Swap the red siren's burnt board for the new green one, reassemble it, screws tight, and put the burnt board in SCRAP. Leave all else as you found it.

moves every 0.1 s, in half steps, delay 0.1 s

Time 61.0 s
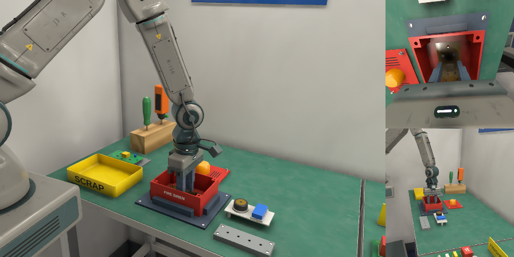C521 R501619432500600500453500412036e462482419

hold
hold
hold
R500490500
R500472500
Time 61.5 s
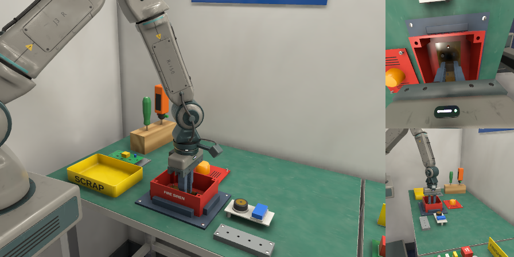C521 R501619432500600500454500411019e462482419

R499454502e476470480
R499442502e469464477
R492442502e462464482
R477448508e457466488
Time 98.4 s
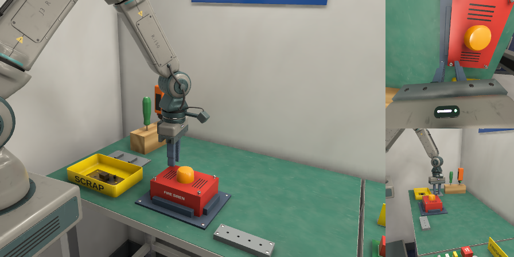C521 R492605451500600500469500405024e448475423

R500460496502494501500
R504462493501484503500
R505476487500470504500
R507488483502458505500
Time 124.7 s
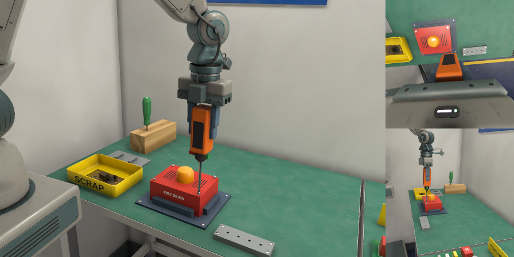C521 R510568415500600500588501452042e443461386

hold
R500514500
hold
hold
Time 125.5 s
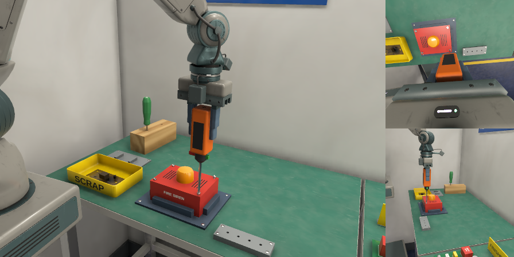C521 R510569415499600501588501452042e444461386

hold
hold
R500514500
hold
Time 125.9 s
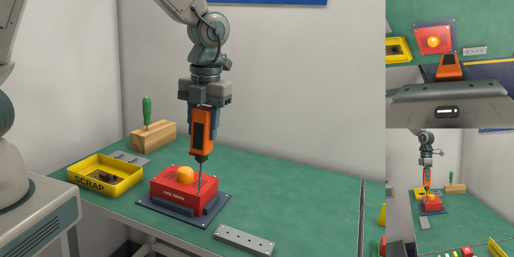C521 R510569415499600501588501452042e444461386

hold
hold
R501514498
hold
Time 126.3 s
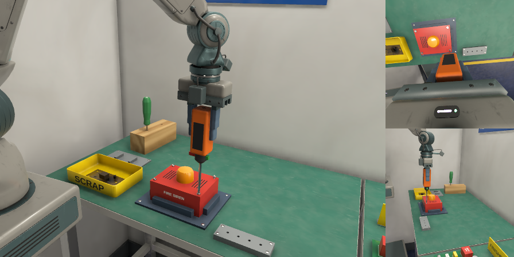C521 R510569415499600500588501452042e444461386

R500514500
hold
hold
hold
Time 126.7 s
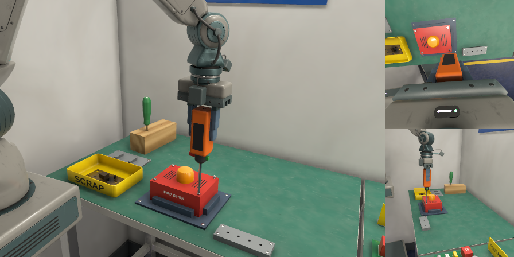C521 R510569415499600500588501453042e444461386

R501514498
R500516500
R500516500
hold
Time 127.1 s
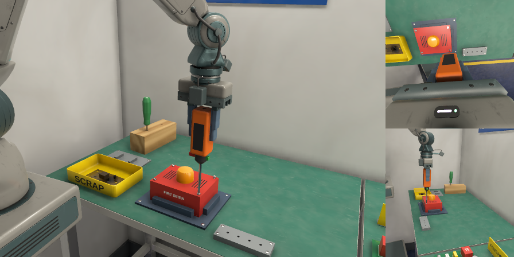C521 R510569415499600501589501454042e444461386

hold
hold
R500510500498500499500
R500502500498494499500
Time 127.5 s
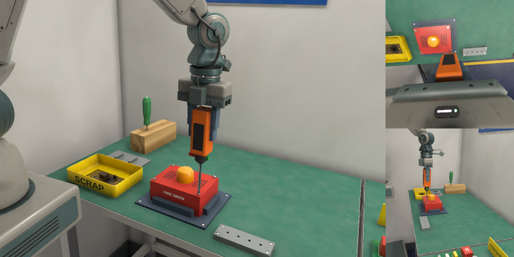C521 R510569415499600500589501454042e444461386

R502482501
R504462505
R514456528
R528468554500504500500
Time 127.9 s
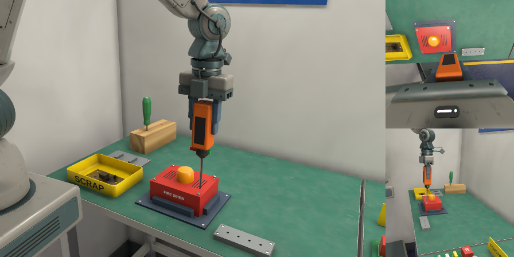C521 R512563417500600500590500456042e442460386

R541482572500506500500
R543486576
R535492565500504500500
R524500547
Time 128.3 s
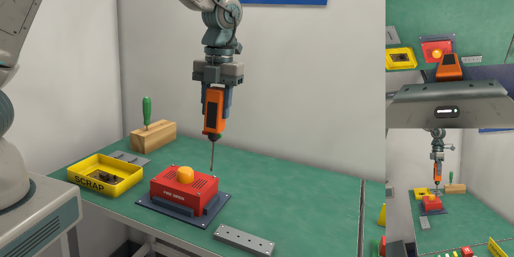C521 R519561431500600500588500453042e449464391

R513510525501502498500
R506514510
hold
R500502500
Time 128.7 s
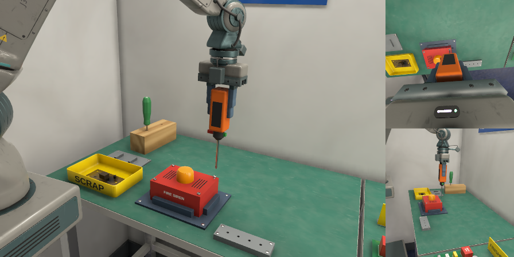C521 R522563436500600500588500452042e453467395

hold
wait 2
R497510496
R494522494
R496524495
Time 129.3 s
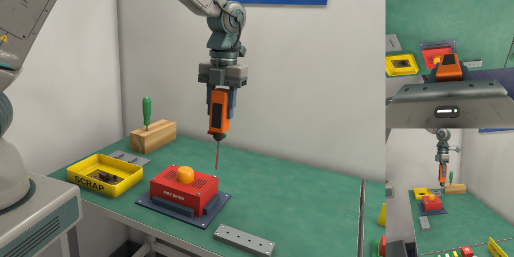C521 R522564436500600500588500452042e453467395

R497518496
R500516500
R500514500
hold
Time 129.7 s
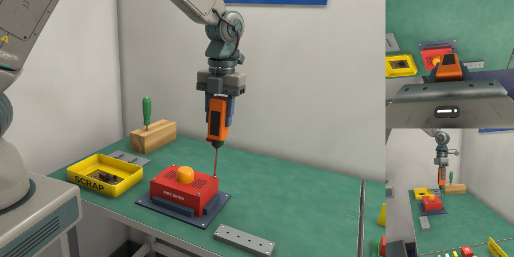C521 R521568435500600500588500452042e454468395

hold
hold
hold
R500514500
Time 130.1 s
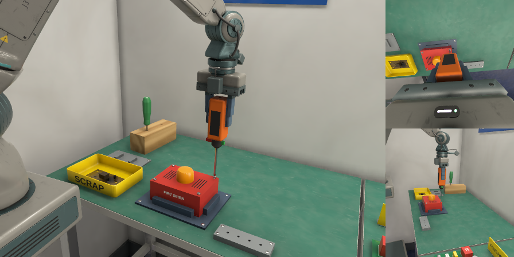C521 R521568435500600500588500452042e455468395

R500516500
hold
R501516498
hold
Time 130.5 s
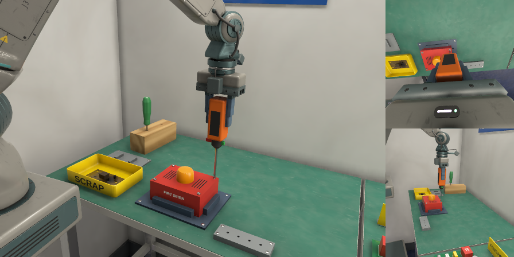C521 R521568436500600500588500452042e455468395

hold
hold
hold
R500514500
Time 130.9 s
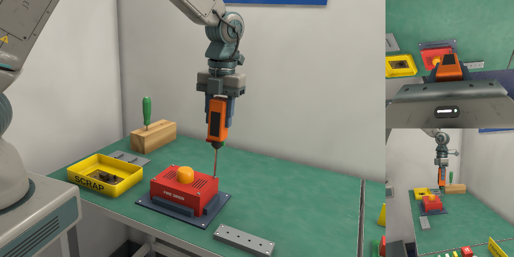C521 R521569435500600500588500452042e455468395

R500516500
hold
hold
hold
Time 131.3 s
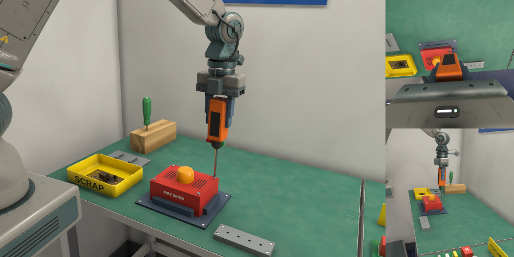C521 R521569436500600500588500452042e455468395

R501516498
hold
hold
R500516500
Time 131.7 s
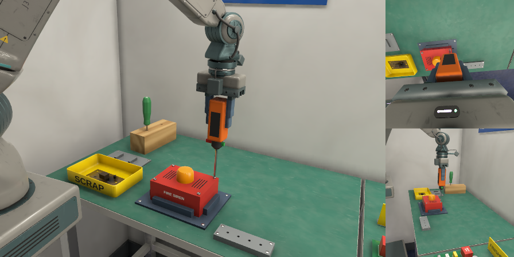C521 R521569435500600500588500452042e455468395

hold
hold
R501518498
hold
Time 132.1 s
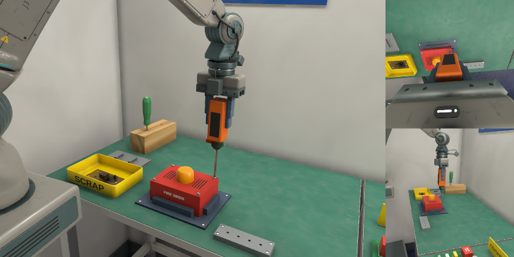C521 R521569435500600500588500452042e455468395

hold
hold
R500516500
hold
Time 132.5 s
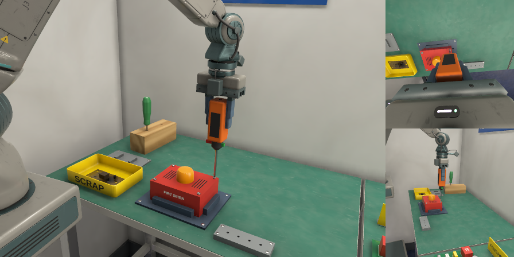C521 R521569435500600500588500452042e455468395

hold
hold
R500516500500504500500
hold
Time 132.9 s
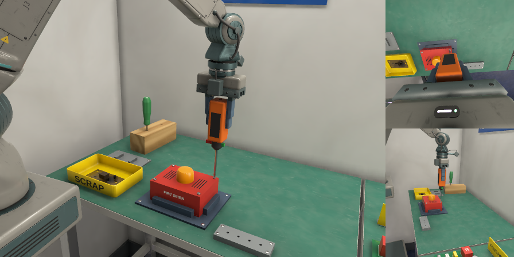C521 R521569435500600500589500454042e455468395

R500518500
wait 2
R500510500500500500500
R500502500500494500500
R500486500500494500500
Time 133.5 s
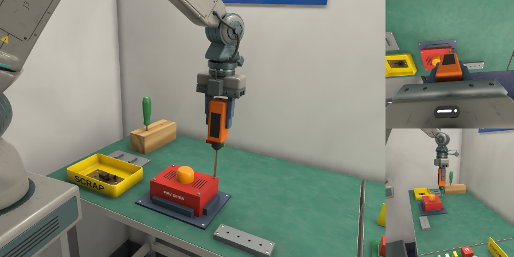C521 R521569435500600500589500454042e455468395

R498468499499498497500
R489464499494500490500
R481478497490500481500
R471498495483502468500
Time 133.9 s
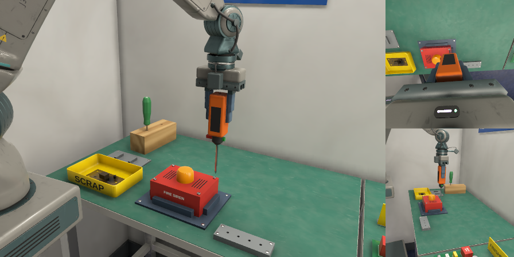C521 R520565435503600499590497456042e452466395

R464514492477502458500
R457526491474502452500
R457536491473504449500
R462544491473504449500e472504551
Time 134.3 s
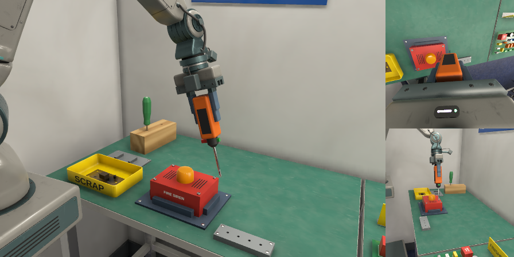C521 R513567433531594484584465458042e438461399

R466550491474502452500
R474548493477502458500
R477544497481502467500
R479538500489500478500
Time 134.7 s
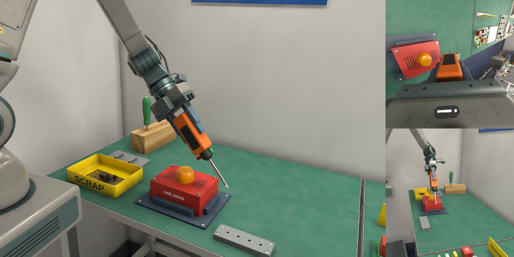C521 R506577431561573468564431466042e435464412

R481532506
R483522507499500497500
R485516506
R488514505
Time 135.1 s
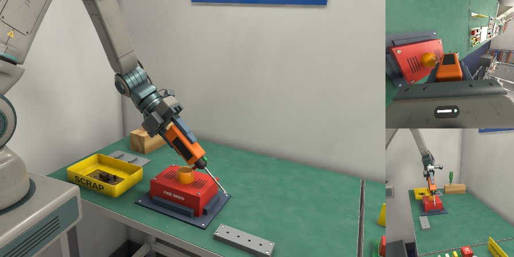C521 R502585432568565465557424470042e436468421

R491512504
R494506503
R496502503
hold
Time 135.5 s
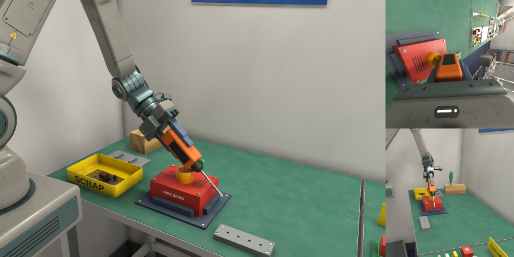C521 R500587433568564464557423470042e436470424

hold
R509486496
R516474495
R512470507503500504500
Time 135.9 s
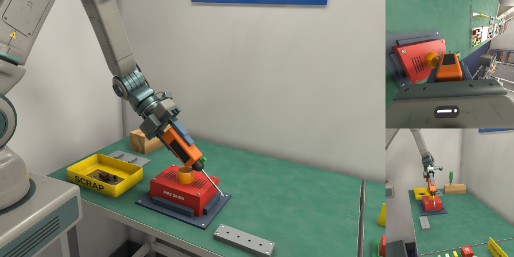C521 R502585432568565464557424470042e436468422

R506470526503502506500
R497470551505502512500
R491470570508502515500
R487466586513502518500
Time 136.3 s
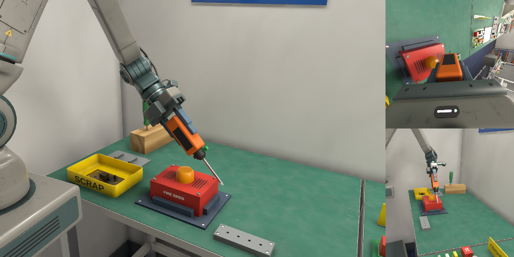C521 R502579440562570466562429467042e435467419

R486464597514502521500
R488464603513502523500
R489466603513502523500
R489466603515502522500
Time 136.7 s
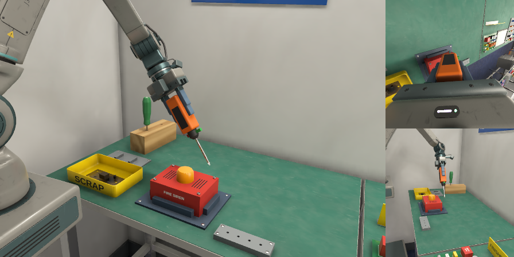C521 R499571464547584472573445459042e437468419

R489468601515502522500
R490470602515502522500
R490472602514502524500e538534527
R491474600514502524500
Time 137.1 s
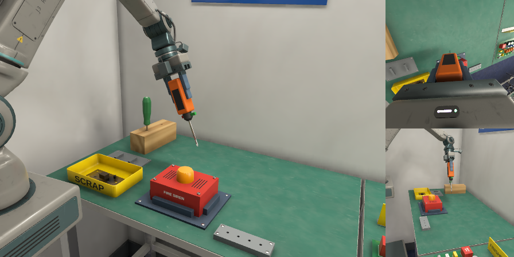C521 R496566483533592480579461453042e440471423

R493474596515502522500
R492476598514502521500
R491478597514502521500
R489482596516502520500
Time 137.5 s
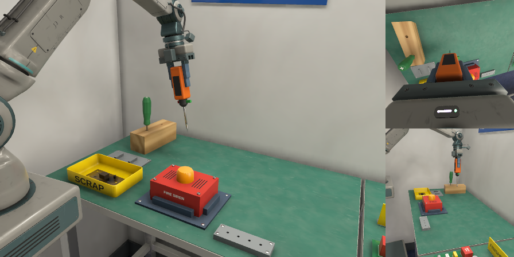C521 R494560507514599490584483448042e450484434

R483484595515502519500
R470488593512502516500
R454496589509502512500
R442500573507502508500
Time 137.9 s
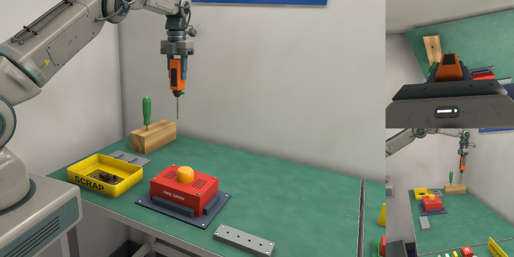C521 R489558525502600498584497446042e452495443

R441504554
R452510538
R469514524
R484516512
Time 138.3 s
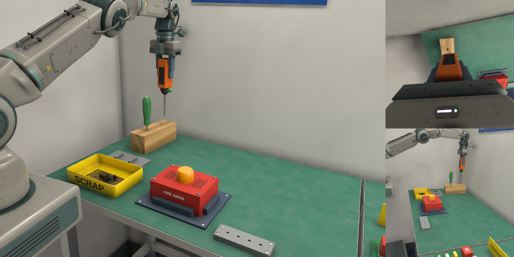C521 R477560536500600500584500445042e448504452

R494518503
R498510499
hold
hold
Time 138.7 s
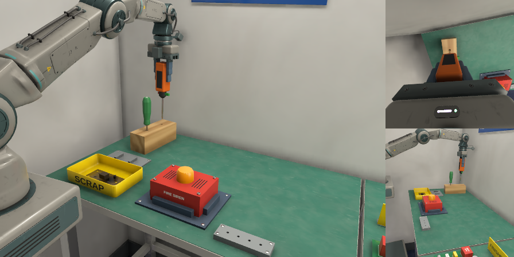C521 R476563536500600500584500445042e447505453

hold
hold
hold
R500498500
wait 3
R497510494
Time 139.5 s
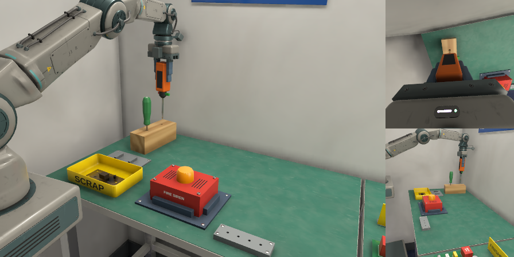C521 R476563537500600500584500445042e447505453

R494524490
R495530493
R498526499
R500514500
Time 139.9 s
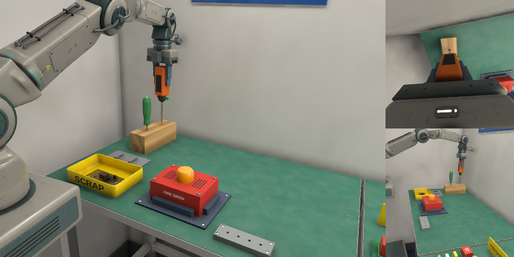C521 R475568535500600500584500445042e447503452

hold
hold
hold
R500518500
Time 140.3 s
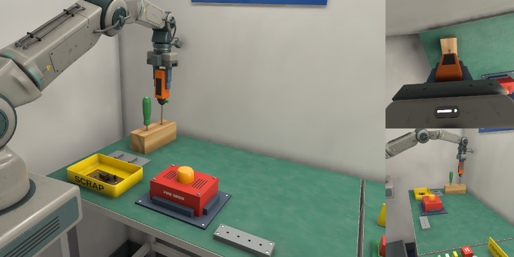C521 R475570535500600500584500445042e448503452

R500538500
R500552500
R500554500
R501542498
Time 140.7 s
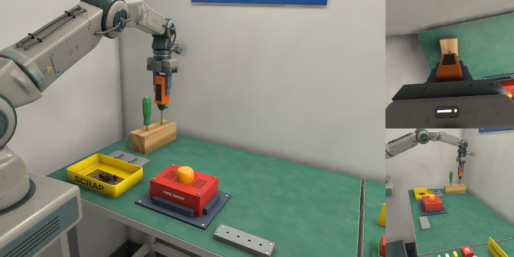C521 R475577535499600500584500445042e448505452

R500526500
R500512500
Re506502497
hold
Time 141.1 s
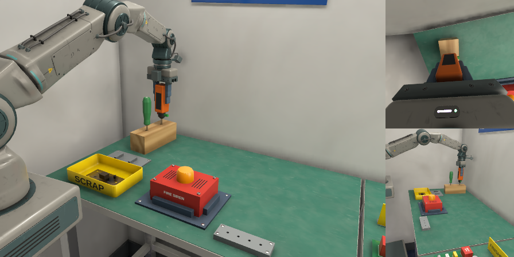C521 R475584535499600500584500445042e449507453

hold
R500498500500500500528
hold
hold
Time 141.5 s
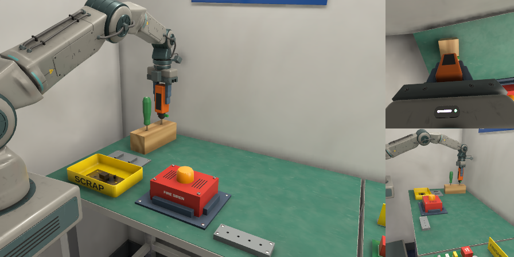C521 R475584535499600500584500445047e450507453

hold
R500498500
R500482500
R500464500
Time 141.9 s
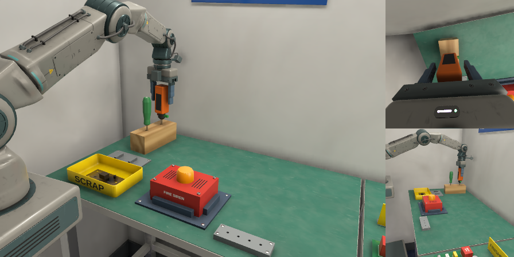C521 R475584535500600500584500445070e450507453

R501440498
R501422498
R497414496
R494420490
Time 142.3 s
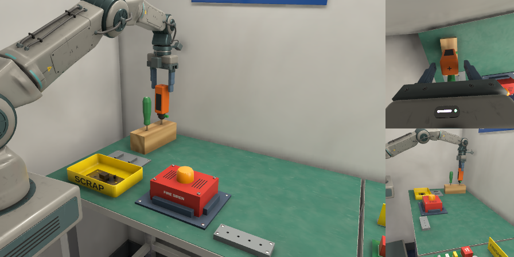C521 R475570535500600500584500445070e448504452

R487442470
R477464446
R468478426
R462488416
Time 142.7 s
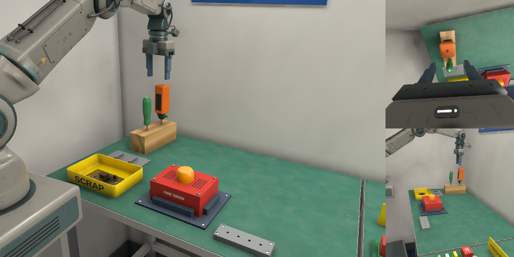C521 R471559527500600500584500446070e446493445

R465492417500500500500
R470494429
R477496449
R485498469
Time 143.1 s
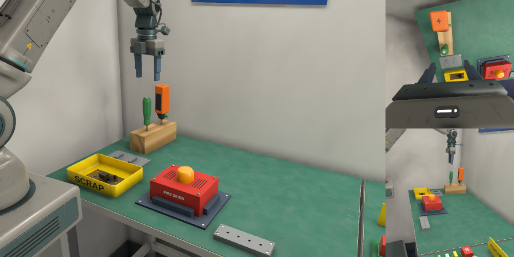C521 R465557511500600500584500446070e442476430

R492500485
R497500494
hold
hold
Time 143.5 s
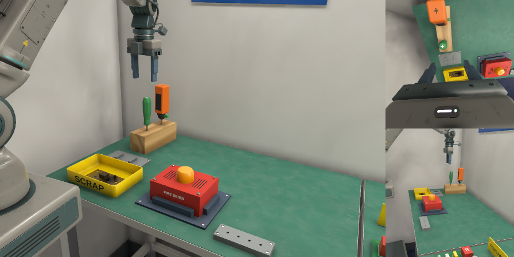C521 R463557508500600500584500446070e440473426

hold
hold
hold
hold
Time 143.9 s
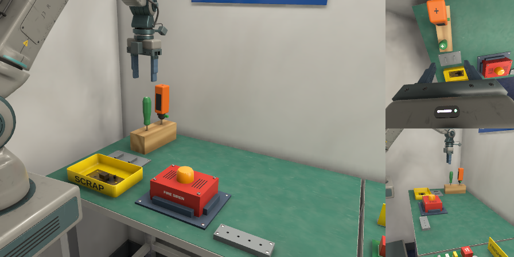C521 R463557508500600500584500446070e440473426

hold
hold
hold
hold
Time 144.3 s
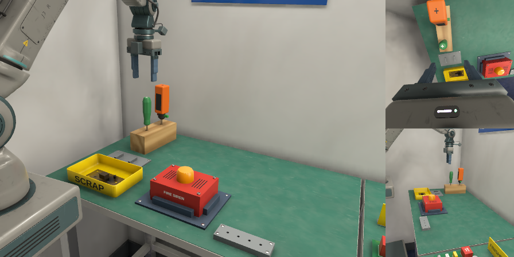C521 R463557508500600500584500446070e440473426

done
